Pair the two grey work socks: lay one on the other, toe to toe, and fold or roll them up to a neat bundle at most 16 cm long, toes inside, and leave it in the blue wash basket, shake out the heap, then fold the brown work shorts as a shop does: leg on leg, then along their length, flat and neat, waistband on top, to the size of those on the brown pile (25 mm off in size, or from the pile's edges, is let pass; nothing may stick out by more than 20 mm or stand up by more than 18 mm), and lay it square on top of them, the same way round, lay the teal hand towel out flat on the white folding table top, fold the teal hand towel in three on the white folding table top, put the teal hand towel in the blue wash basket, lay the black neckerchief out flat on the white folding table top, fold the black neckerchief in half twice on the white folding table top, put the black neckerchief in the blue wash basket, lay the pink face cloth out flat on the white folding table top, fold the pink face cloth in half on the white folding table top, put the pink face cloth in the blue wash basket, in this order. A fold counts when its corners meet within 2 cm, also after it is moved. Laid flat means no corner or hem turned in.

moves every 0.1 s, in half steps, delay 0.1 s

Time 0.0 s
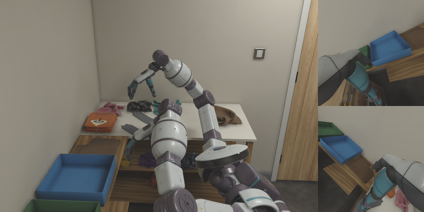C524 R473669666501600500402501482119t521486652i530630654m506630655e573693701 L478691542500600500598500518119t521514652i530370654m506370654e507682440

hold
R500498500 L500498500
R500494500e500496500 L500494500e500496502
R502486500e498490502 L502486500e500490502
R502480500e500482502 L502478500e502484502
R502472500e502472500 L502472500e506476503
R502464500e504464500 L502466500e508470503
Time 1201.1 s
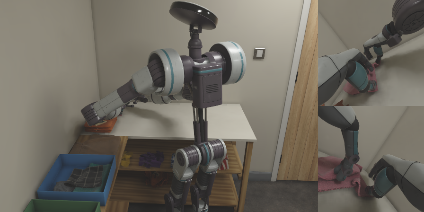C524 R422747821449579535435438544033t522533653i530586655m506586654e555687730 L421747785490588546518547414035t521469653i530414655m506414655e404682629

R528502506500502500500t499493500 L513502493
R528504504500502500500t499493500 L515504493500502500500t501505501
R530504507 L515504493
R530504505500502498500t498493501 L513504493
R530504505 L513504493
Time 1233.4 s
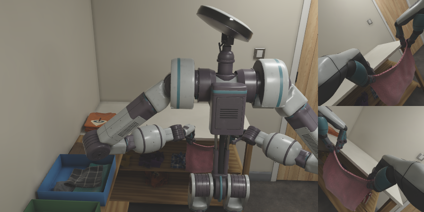C524 R601737640486590542473456586000t522546654i530564655m505559653e696698512 L546736644519590539460543419000t522454654i530438655m508436656e421687552

hold
hold
hold
hold
hold
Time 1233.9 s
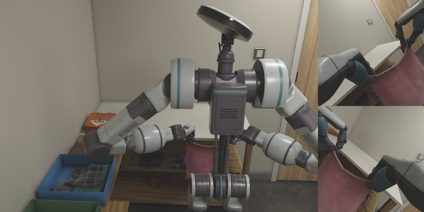C524 R601737640486590542473456586000t522546654i530564655m505559653e696698512 L546736644519590539460543419000t522454654i530438655m508436656e421687552

hold
hold
hold
R501496508 L499498508
R503492516 L501494516
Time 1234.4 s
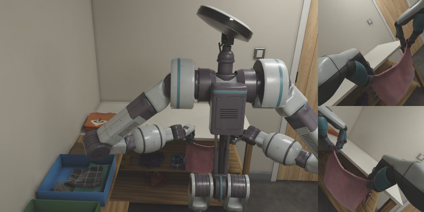C524 R601736640486590542473456586000t522546654i530564655m505559653e696698512 L546736644519590539460544419000t522454654i530438655m508436656e421687552

R502486528 L502488528498498500500
R503484538498502500500 L503484536
R504480547 L504480545498496500500
R503478553498504500500e505516561 L506478551e510512545
R503476554 L505478555498496500500e510510549
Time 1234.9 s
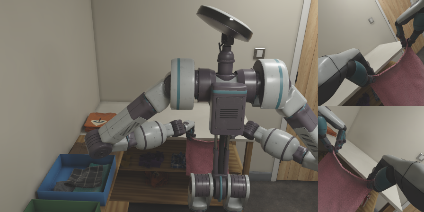C524 R602732650487590541474457586000t521546654i530564655m505559653e697702524 L547732654518590539462543418000t522454654i530438655m508436656e423689560

R503478554498502498500 L503480554e510508549
R503480554498502498500 L503482554500496500500e512510545
R503484554498504500500 L503484554500496502500e514512543
R503484556 L503484556498496502500
R505488555500504500500 L505490555
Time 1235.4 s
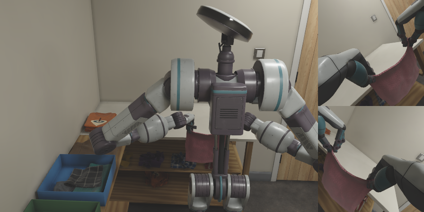C524 R603727665489591540476458588000t521546654i530564655m505559653e696706539 L548727668516591538465541416000t522454654i530438655m508436656e426692573

R505492555 L505494555498496500500
R503494556498502500500 L503496554
R503496558494502497500 L505496555496496502500
R503498558492504497500 L503500556494496501500
R503498558492504499500 L505500559492496501500e519502554
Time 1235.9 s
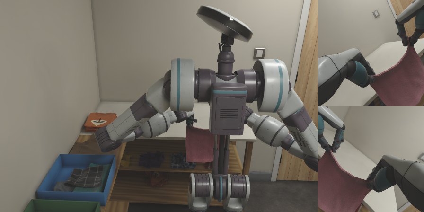C524 R604726679492592537478462590000t521546654i530564655m505559653e693709554 L549726683514592536467538414000t522454654i530438655m508436656e432695583

R503498558492504499500 L505500559492496503500
R503498558494504497500 L505498559494496503500
R503500558492504497500e487500561 L505500557494496503500
R503498556492504499500e489498561 L505500557492498501500
R505496559492504499500 L503498560492498501500
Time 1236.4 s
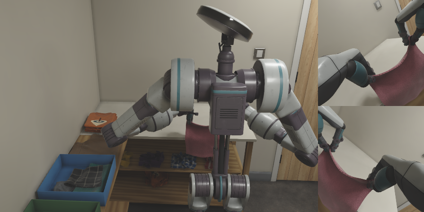C524 R605726694494595531481468593000t521546654i530564655m505559653e689709570 L550726698511595530469532410000t522454654i530438655m508436656e438695596

R503502558492504499500 L503502558492496503500
R503496560494502497500 L505498559494496503500
R503498558492502497500 L505498559494496503500
R503500558492504499500 L505500559492496503500e526492548
R503500558492504499500 L505500559492498501500e526490550
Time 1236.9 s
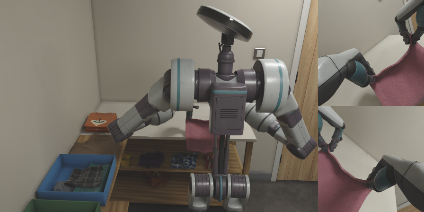C524 R606726709496597524483476595000t521546654i530564655m505559653e684709585 L551727713507597523471524407000t522454654i530438655m508436656e445695609

R505500559492502499500 L505502559492498501500e528492547
R503504558492502499500 L505506557492498503500e530496545
R503500558492502497500 L505500559492498503500e532492545
R503502553492502497500 L503502553492498501500e529492539
R502502544494502499500 L504504545494498501500e525492532
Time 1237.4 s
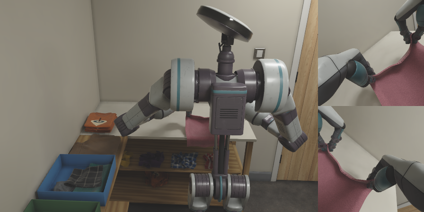C524 R607727724498599517485483597000t521546654i530564655m505559653e678706600 L552727727505599515472516405000t522454654i530438655m508436656e453693621

R503504532496502500500 L501504532496498502500
R502500522496502500500 L502500524498498502500
R501498512 L501498512
hold
hold
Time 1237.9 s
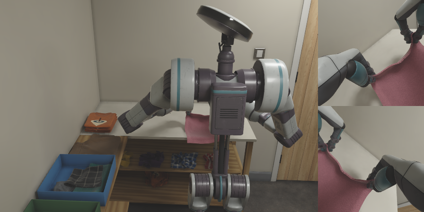C524 R607727729498599513486486598000t521546654i530564655m505559653e676705604 L552728733504599513473514405000t523454654i530438655m507437655e456692625

hold
hold
hold
hold
hold
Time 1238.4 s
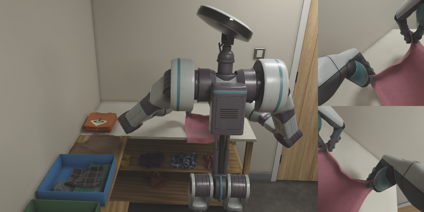C524 R607727729498599514486486598000t521546654i530564655m505559653e676705604 L552728733504599513473514405000t523454654i530438655m507437655e456692625

hold
hold
hold
hold
hold
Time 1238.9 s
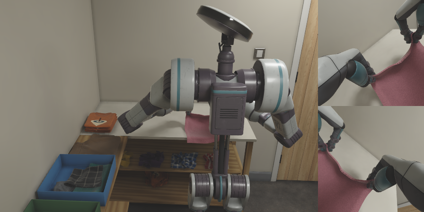C524 R607727729498599514486486598000t521546654i530564655m505559653e676705604 L552728733504599513473514405000t523454654i530438655m507437655e456692625

hold
hold
hold
R500500502 L500500504
R501500506502500500500 L501500506
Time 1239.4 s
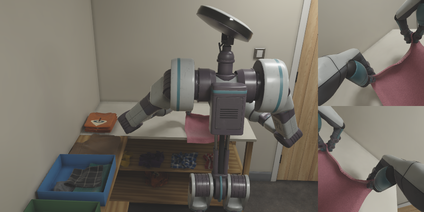C524 R607727729498599514486486598000t521546654i530564655m505559653e676705604 L552728733504599513473514405000t523454654i530438655m507437655e456692625

R501502512 L501502510
R501502514 L501502514502500500500
R501502516502500500500 L500502518
R502502518 L502500520502500498500
R502504520502500500500 L502500520502500498500
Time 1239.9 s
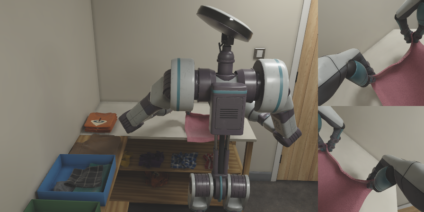C524 R608728733498599515486484598000t521546654i530564655m505559653e675704606 L553728737504599514473515405000t523454654i530438655m507437655e457692626

R502502520502500500500 L502500520
R500502518502500500500 L502502518504500500500
R501502516504500500500 L503502514
R501500512 L501502510
R501500508 L499500508
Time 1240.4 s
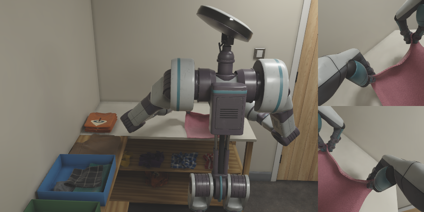C524 R608728737498598518486482597000t521546654i530564655m505559653e673704608 L553728741504599516473517405000t523454654i530438655m507437655e460692628

L500500504
L500500502
hold
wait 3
L500500502
L499500506500498498500
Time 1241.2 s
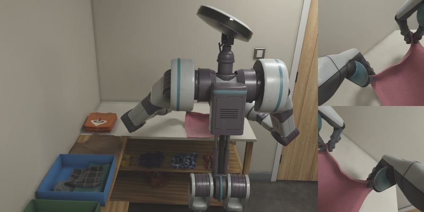C524 R608728738498598518486482597000t521546654i530564655m505559653e673704608 L553728742505599516473517405000t523454654i530438655m507437655e460692628

R502500502500502500500 L501500508
L501502510500496500500
R500502502498502500500 L501500514
R500500502498504500500 L501500516500496500500
R500500502 L501500516502494500500
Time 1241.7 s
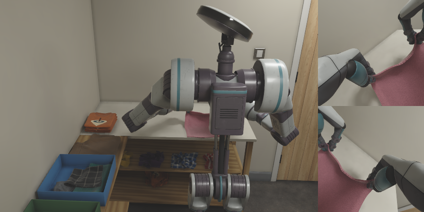C524 R608728738498599517488483598000t521546654i530564655m505559653e672704609 L553728745505599517476517405000t523454654i530438655m507437655e462692629

L501502512
R500500500500502500500 L499500510
L499500508500498500500
L500500504
hold
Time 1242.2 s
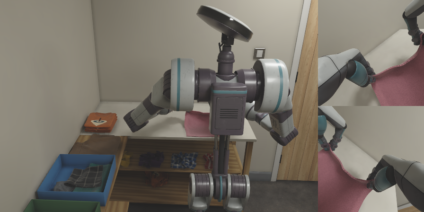C524 R608728738498599517489483598000t521547654i530564655m505559653e671704609 L553729747504598517478518404000t523454654i530438655m507437655e464693630

R500500502
hold
hold
R501498494502500500500 L501498494
R499496490 L499496486502500498500
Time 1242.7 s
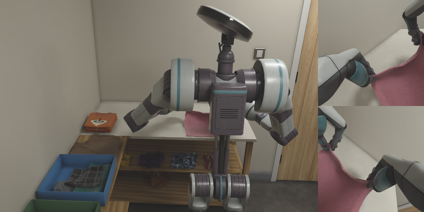C524 R608728738498598517489483598000t521547654i530564655m505559653e672704608 L553728747504598517478518404000t523454654i530438655m507437655e464693630

R500496482504500502500 L498494476504502498500
R500494476506498503500 L497492468506502499500
R501496470508498501500 L496492459508502499500e470506471
R501496468510498501500 L498494456508502499500e469506469
R497498466510498501500 L498496456508502499500
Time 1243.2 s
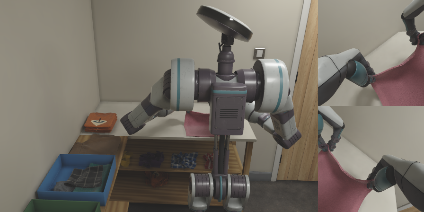C524 R608727732497597523488477597000t521547654i530564655m505559653e675707602 L553727739506597523477524406000t523454654i530438655m507437655e458694624

R497498464508498501500 L498498456508502497500
R499500464508498501500e521506462 L498498456508502497500
R499500466510498501500 L496500453508502499500
R499504464512498503500 L498502454510502497500
R499506462514496503500 L496504455514502497500
